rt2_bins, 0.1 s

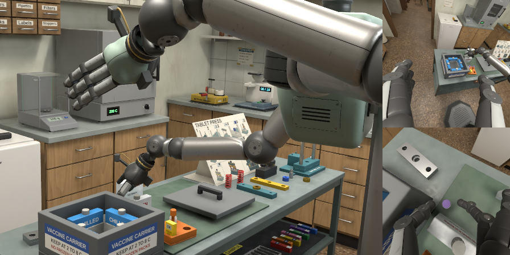R 745 -160 102, 53 22 -82, 41 -91 3, 43, tips 0 -31 145, 23 102 129, 0 30 147, -23 102 129. L 381 380 567, 73 -45 -52, -44 -89 14, 126, tips 0 76 145, 23 -74 147, 0 -74 147, -23 -74 147. Base. Camera -145 1106 678, 43 -88 -20, -89 -45 5

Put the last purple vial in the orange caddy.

0 128 128 128 128 128 128 168 128 128 128 128 128 128 128 128 128 128 128 128 128 128 128 128 128 128 0 128 128 128 128 128 128 128 128 128 128 128 128 128 128 128
